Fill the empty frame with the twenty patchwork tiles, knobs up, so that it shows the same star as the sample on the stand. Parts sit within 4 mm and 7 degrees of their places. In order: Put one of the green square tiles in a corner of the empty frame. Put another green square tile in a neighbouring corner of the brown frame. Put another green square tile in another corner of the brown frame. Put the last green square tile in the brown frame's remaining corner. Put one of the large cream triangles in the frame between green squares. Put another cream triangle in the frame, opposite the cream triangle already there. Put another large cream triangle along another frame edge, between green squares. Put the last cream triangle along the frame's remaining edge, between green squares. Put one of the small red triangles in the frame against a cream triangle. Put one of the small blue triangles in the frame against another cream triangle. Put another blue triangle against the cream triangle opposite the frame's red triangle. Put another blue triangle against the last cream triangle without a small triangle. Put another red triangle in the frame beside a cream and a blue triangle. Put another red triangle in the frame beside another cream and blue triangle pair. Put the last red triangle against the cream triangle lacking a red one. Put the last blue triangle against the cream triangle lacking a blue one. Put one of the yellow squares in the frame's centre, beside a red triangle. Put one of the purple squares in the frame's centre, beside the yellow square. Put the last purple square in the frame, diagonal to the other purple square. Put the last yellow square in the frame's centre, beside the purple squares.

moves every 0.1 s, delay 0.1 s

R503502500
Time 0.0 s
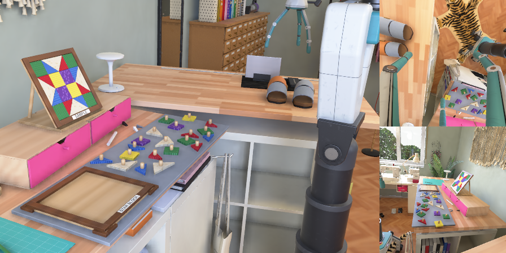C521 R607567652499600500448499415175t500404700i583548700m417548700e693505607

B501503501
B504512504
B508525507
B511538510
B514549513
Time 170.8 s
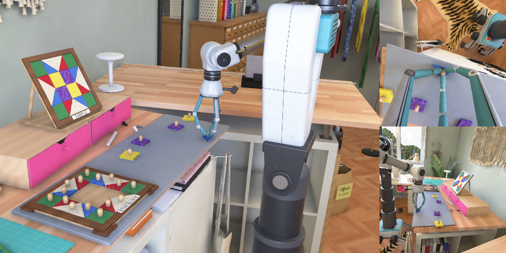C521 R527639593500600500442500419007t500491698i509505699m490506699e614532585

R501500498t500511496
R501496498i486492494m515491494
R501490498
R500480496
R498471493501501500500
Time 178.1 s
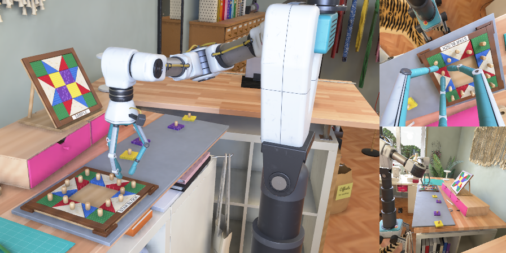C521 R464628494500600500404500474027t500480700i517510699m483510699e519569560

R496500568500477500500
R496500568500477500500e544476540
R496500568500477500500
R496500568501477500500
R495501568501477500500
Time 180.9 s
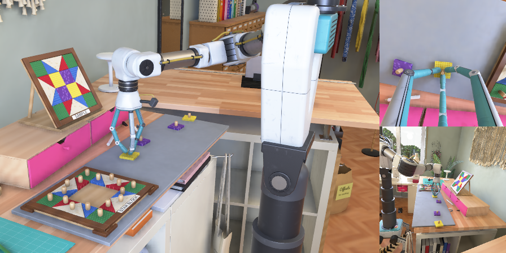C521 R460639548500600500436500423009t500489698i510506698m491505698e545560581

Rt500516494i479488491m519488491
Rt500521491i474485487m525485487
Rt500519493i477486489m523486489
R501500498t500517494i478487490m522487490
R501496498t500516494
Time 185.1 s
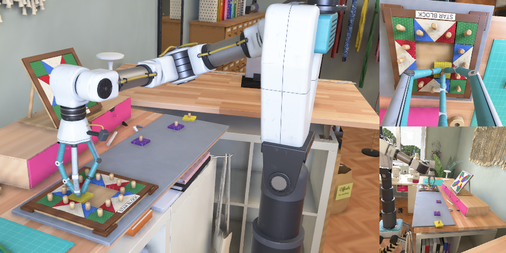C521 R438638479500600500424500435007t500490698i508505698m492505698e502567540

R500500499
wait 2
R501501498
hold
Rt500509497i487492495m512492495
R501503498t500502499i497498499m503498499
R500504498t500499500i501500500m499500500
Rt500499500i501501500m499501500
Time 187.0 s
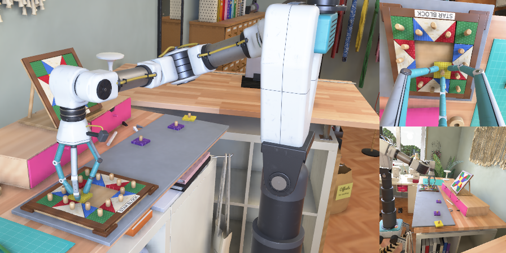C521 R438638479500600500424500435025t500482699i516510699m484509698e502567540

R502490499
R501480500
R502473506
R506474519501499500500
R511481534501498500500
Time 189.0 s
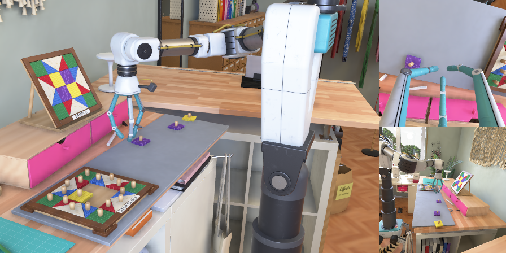C521 R460628554500600500435500424027t500480700i517510699m483510699e547554583

R518503556500496500500e528489511
R513505541500497500500
R508506525
R505507511
R502505503
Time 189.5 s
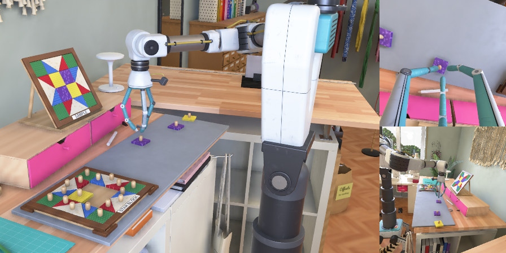C521 R466629576500600499439499421027t500480700i517510699m483510699e558551587

hold
hold
hold
R500507499
R500514501
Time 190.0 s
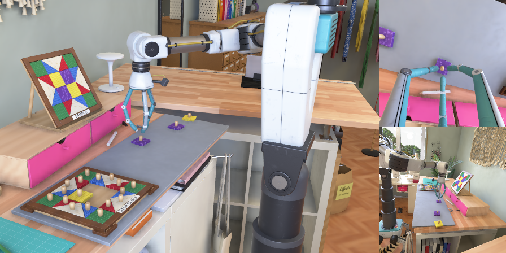C521 R467630577500600500439500421027t500480700i517510699m483510699e559551587

R500520501
R500522500t500504500i498499500m502499500
R500519498t500506500i496498500m504498500
R501515498t500506500i496498500
Rt500505500i496498500m504498500
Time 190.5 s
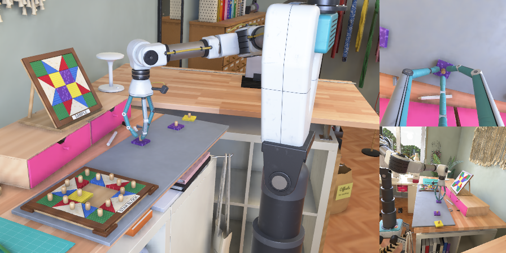C521 R466638578500600500439500421020t500485700i514508699m486509699e558553587

Ri496498500m504498500
R500502497t500502500m504498500
Rt500504499i496498499m503498499
Rt500508497i491495496m508495497
Rt500500499i498499500m502499500
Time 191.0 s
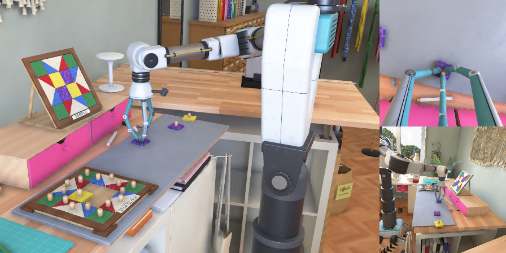C521 R466639578500600500439500421010t500490699i510506699m490506699e558554586

Rt500498500
R501500498t500500501m501499500
Rt500505498i494496497m506496497
Rt500510497i488493495m512493495
Rt500507497i491495496m509495496
Rt500506498
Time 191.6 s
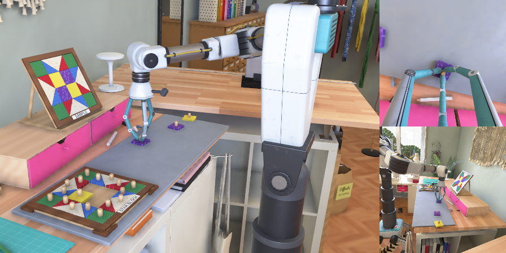C521 R466639578500600500439500421008t500491699i510505699m490505699e558554586

Ri492496497m508496497
Ri491496496m509496497
Rt500506498i490495496
hold
Rm510495496
Rt500507498
R501496498
R501490498
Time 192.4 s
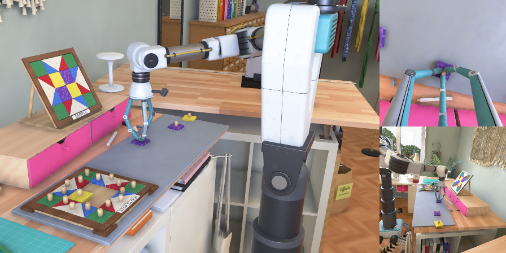C521 R466639578500600500439500421008t500491699i509505699m490506699e558554586

R500479496
R499471492t500506498i491496497m509495497
R496471480
R492477466500499499500t500505498m508496497
R488486450500498499500i492496497
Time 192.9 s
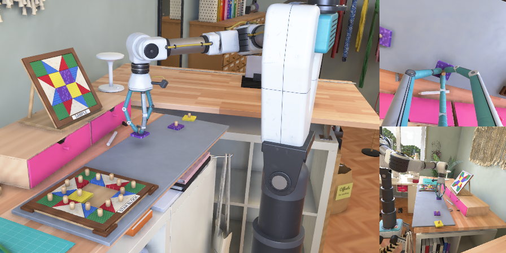C521 R466630575500600500439500421008t500491699i509506699m490506699e558552587

R484493438t500504499e470504490
R483498431500498499500t500505499i491496497m509496497e467505488
R482500428500498500500t500506498i490495496m510495496
R482501427500497500500i491496497m509496497
R482500427t500504498i492497497m508496497
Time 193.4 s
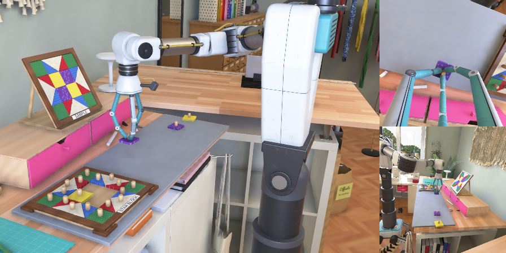C521 R459628551500600500441500419008t500491699i509506699m490506699e546553583

R483501427500497500500t500504499i493497498
R483501427m507497497
R483501427500498500500t500506498i490495496m510495496
R482500427500498500500t500505498i491496496m509496496
R483501428500498500500i492496497m508496497e464504471
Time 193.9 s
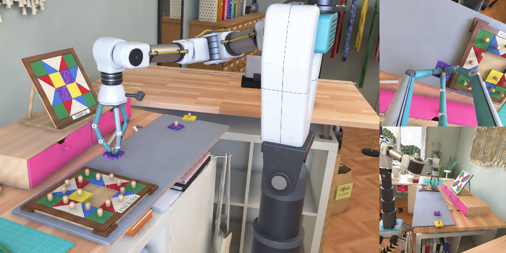C521 R452628523500600500444500417008t500492699i510506699m490506699e529558573

R483501428500498500500t500504499
R484503431500498500500t500506498i489495496m511495496
R485506437500498500500
R489512452500498501500
R493517468
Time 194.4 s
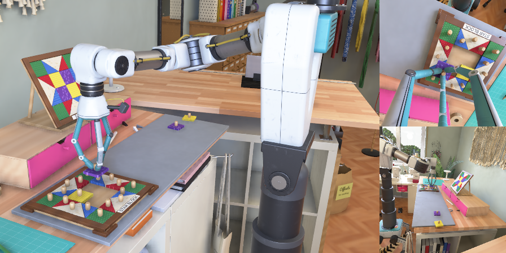C521 R445629497501600500446501416008t500492699i509506699m490506699e512561557

R497517483
R500513492
R501509497
hold
hold
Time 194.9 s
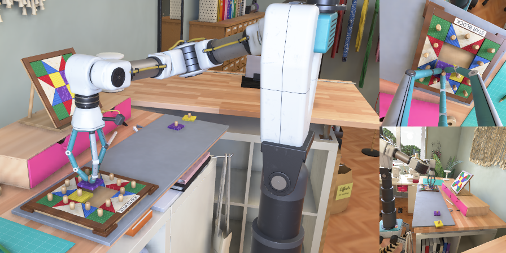C521 R443634491500600500447500415008t500492699i509506699m490506699e509564551

hold
hold
R501504499
R501507500
R502510500
R501510500
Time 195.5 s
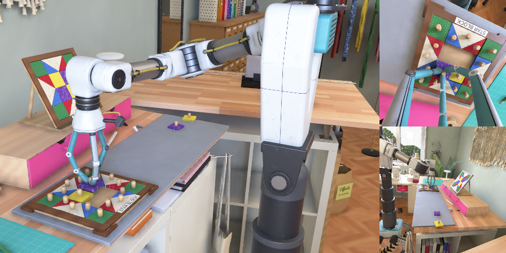C521 R443635491500600500447500415008t500492699i509506699m490506699e509565552

R501509499
R500507499
R500506499
hold
hold
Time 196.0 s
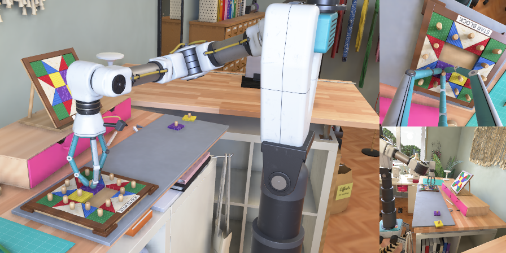C521 R443638492500600500447500415008t500492699i509506699m490506699e510566551

R501503498500500499500t500504498i491497497m508497497
Rt500501499i497499499m503499499
Rt500499500i501500500m499500500
Rt500499500i501501500m499501500
Rt500498500i502501500m499501500
Rt500498500i502502500m498501500
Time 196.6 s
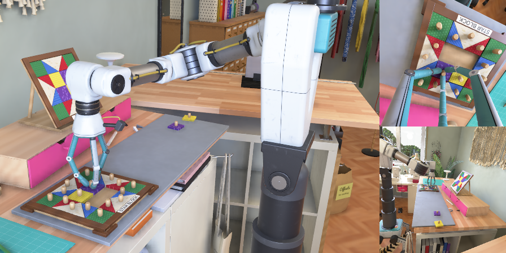C521 R443638492500600500447500415011t500490698i511506699m489507699e509566551

Rt500493500i506503500m495503500
Rt500492501i508504501m492505501
Ri508504501m491505501
Rt500496501i506504501m493504501
Rt500497501i505503501m495503501
R499502498i501501501m498501501
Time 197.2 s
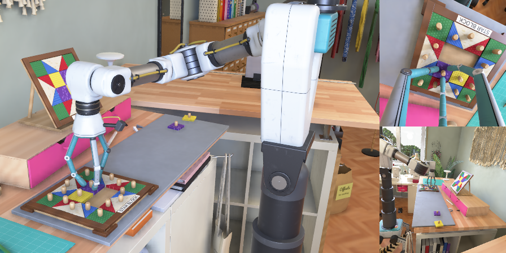C521 R444638491500600500447500415028t500482699i518511699m481511699e509566551

R499501497t500502500i497498500m502498500
R499498497t500508498i489494497m511494497
R499493498t500514495i482490493m518490494
R500482500t500496501i502501501m499501501
R502473504t500491503
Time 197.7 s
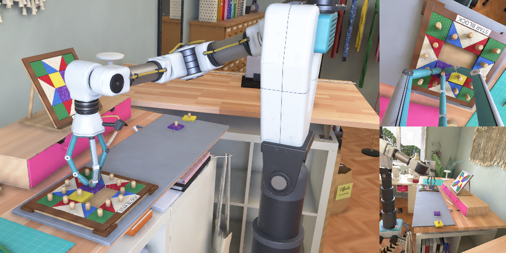C521 R443637491500600500447500415009t500489697i509505696m490506696e509566551

R508473515t500490503i509506504m491505504
R514479529t500497500i503502501m497501501
R520488545500501500500t500500499
R525495556t500501500m501499500e545488549
R527498563m501500500
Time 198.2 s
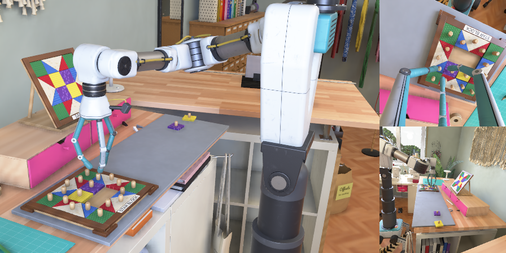C521 R447628501500600500447500415028t500480699i518510700m482510700e513562558

R529500565
R529500565501501499500
R529501565
R529501565501501499500
R529501565
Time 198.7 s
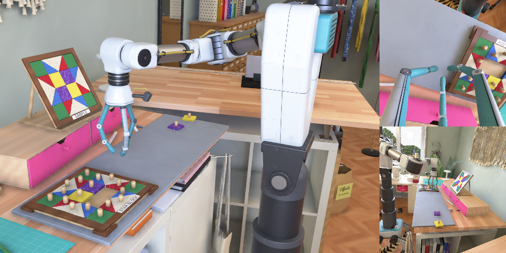C521 R458628528500600500446500416028t500480700i518510700m483510700e532558575

R529500566500501500500
R529500566e557483526
R529500566501501500500
R529500565
R529500565501501499500
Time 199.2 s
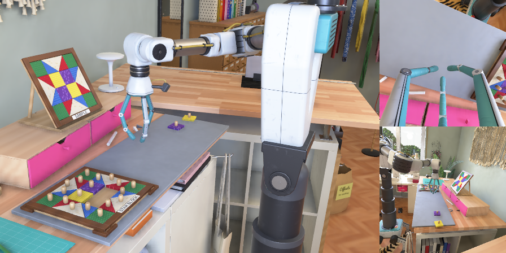C521 R470628554500600500445500417028t500480700i518510700m483510700e553553585

R529500566
R529500566500501500500
R529501566500501500500
R530500565
R529500566501501500500e529489503
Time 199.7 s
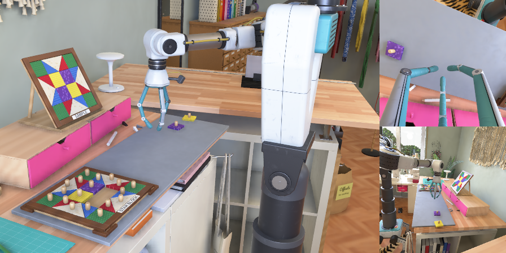C521 R481628581500600499444499417028t500480700i518510700m483510700e572548590

R529500565e524490502
R529500565e518492501
R528501562501501500500e511494501
R525502556
R519504542
